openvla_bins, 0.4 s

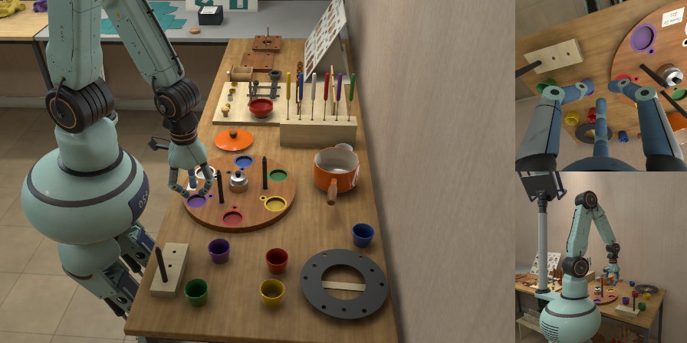R -157 43 1108, 5 79 62, 77 -42 48, 25, tips 0 -21 146, 18 10 147, -18 10 146. Base. Camera 882, -3 -79 -62

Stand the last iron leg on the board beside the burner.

101 171 73 129 128 128 52 128 126 128 130 129 128 126 129 128 128 128 128
